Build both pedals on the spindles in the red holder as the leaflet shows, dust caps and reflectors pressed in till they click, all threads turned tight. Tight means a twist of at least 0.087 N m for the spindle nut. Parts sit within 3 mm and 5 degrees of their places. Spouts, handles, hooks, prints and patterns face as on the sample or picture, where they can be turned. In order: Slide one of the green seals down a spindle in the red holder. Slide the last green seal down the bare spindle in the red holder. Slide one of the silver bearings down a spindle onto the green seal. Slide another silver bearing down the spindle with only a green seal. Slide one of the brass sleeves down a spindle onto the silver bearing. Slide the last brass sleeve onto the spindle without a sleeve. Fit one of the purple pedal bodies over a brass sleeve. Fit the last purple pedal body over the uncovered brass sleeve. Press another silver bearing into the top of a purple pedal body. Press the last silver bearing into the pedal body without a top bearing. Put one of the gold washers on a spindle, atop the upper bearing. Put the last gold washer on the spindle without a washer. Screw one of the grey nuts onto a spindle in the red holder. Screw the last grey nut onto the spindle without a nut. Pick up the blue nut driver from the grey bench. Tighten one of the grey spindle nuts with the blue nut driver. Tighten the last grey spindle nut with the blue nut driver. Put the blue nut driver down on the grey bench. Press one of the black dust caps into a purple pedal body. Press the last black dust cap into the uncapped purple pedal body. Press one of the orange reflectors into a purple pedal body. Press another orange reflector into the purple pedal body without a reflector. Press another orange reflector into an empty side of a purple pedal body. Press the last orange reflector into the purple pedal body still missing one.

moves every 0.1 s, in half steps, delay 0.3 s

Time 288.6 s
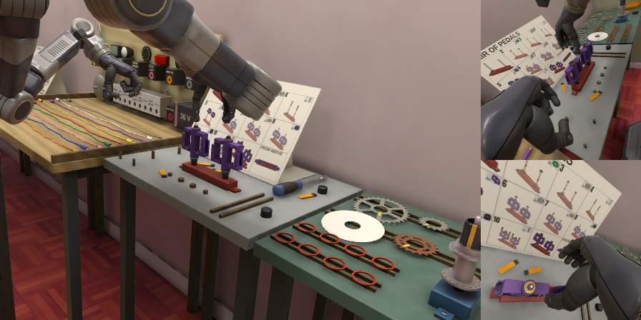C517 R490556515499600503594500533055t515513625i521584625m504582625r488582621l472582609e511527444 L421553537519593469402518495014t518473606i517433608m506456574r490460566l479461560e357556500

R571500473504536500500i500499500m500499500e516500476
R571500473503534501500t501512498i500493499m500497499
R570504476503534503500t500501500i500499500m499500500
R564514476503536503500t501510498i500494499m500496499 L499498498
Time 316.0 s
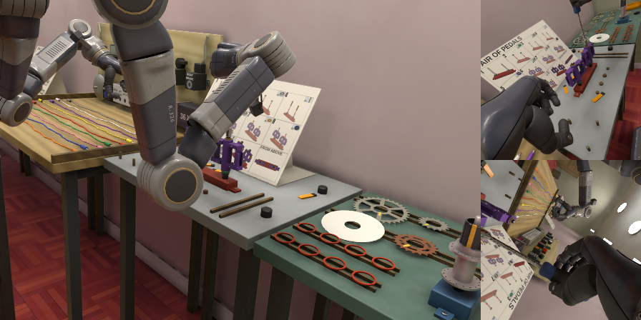C517 R499523497522521595403504522023t516526624i523562625m505566625r488566621l474563608e475562409 L421553538521593471402520495014t518473606i517433608m506456574r490460566l479461560e357556500

R497500503497520497500
hold
hold
R498498496
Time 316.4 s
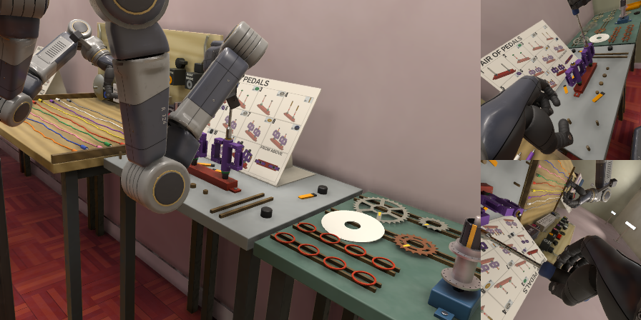C517 R498524499542525587410507542023t516526624i523562625m505566625r488566621l474563608e470563408 L421553538521593471402520495014t518473606i517433608m506456574r490460566l479461560e357556500

hold
hold
R496500491504508498500
R496502484510516498500
R493502483512518497500
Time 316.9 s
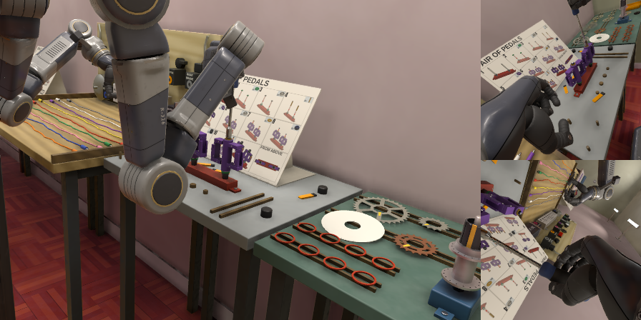C517 R498524499543525587410507542023t516526624i523562625m505566625r488566621l474563608e470563408 L421553538521593471402520495014t518473606i517433608m506456574r490460566l479461560e357556500

R493500483510518498500
R495498489506512498500
hold
hold
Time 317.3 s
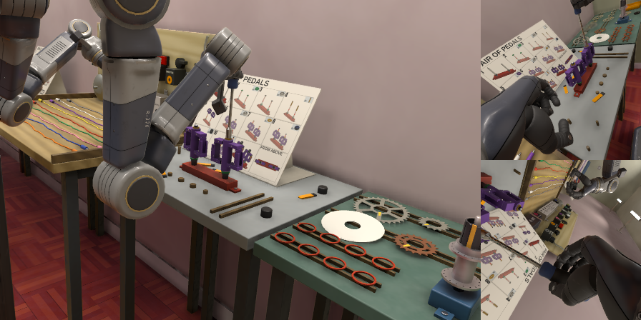C517 R497524496554518582416505554023t516526624i523562625m505566625r488566621l474563608e457564402 L421553537521593471402520496014t518473606i517433608m506456574r490460566l479461560e357556500

hold
R497500497500516500500
R494500500500530500500
R495498498500522500500t502539483m500487494r500496499l499499500
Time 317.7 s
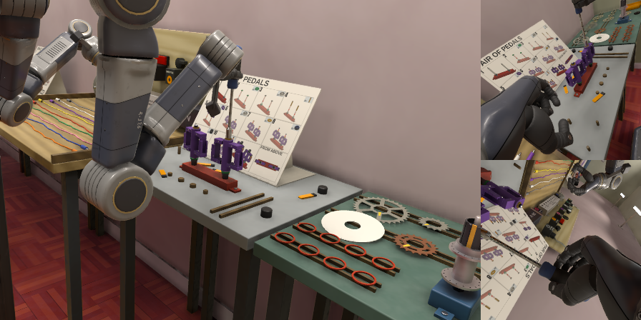C517 R497524496555517582417505555023t516526624i523563625m505566625r488566621l474563608e456564401 L421553538521593471402520495014t518473606i517433608m506456574r490460566l479461560e357556500

hold
R501498497502502499500
hold
hold
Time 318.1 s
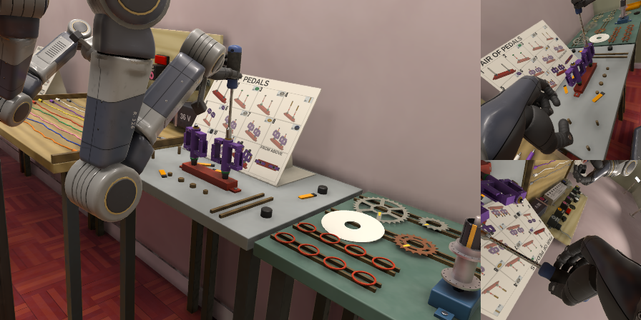C517 R497524496566517573425505566023t516526624i523562625m505565625r488566621l473562608e452564398 L421553538521593471402520495014t518473606i517433608m506456574r490460566l479461560e357556500

hold
hold
R498500501498518501500
R496500502500532500500
R496498500500522500500
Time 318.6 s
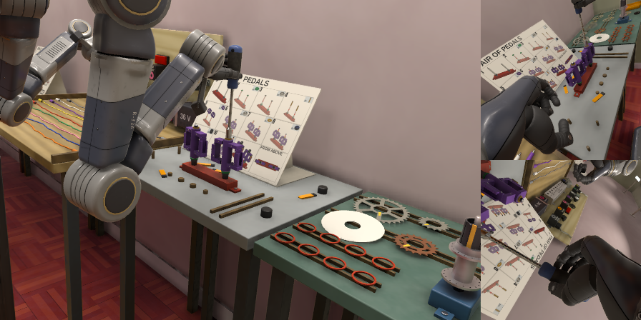C517 R497524496566516573426505567023t517526624i523562625m504565625r488566621l473562608e452564397 L421553538521593471402520495014t518473606i517433608m506456574r490460566l479461560e357556500

hold
hold
R500498496
R498498496502504499500
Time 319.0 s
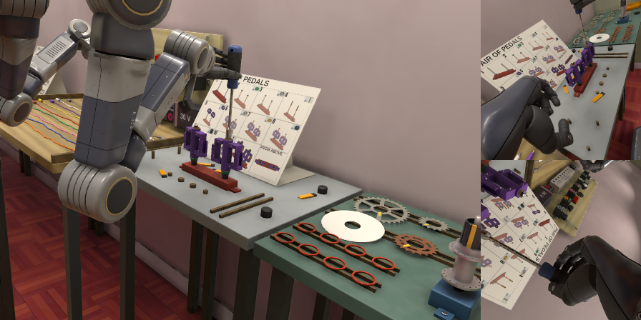C517 R497524496576517562436505577023t517526624i523562625m504565625r488566621l473562608e451563396 L421553538521593471402520495014t518473606i517433608m506456574r490460566l479461560e357556500

R497500499500518500500
R496500502500530500500
R497498499500522500500
hold
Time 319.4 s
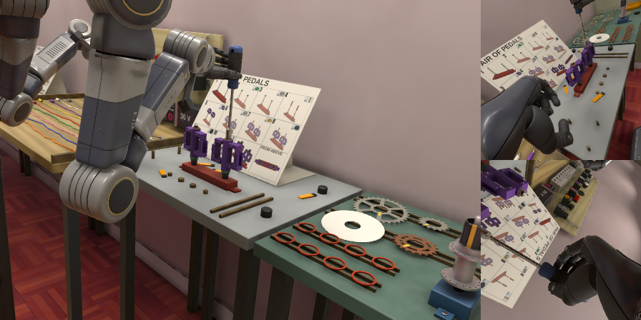C517 R497524496578516560438505578023t517526624i523562625m504565625r488566621l473562608e451563395 L421553538521593471402520495014t518473606i517433608m506456574r490460566l479461560e357556500

hold
hold
hold
hold
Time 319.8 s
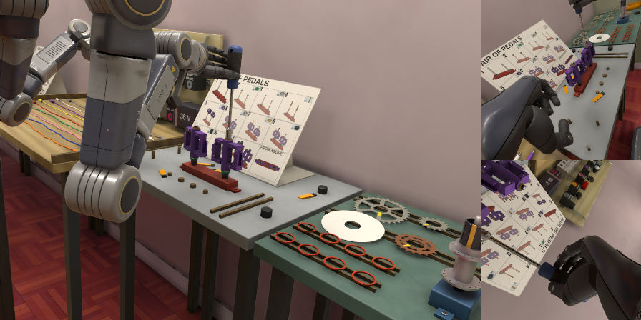C517 R497524496585517551448505585023t517526624i523562625m504565625r488566621l473562608e453564395 L421553538521593471402520495014t518473606i517433608m506456574r490460566l479461560e357556500

hold
hold
Rt500540482i497478490m501488495
hold
